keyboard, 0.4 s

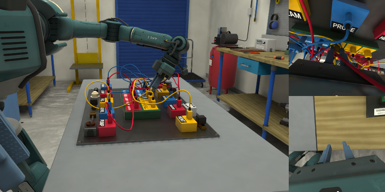R -129 133 228, 40 91 13, 30 0 -95, 36. L 27 262 1008, -53 84 -7, 14 1 -99, 18. Base. Camera 336, 0 27 96, 100 0 0

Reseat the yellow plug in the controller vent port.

L> r2 x18
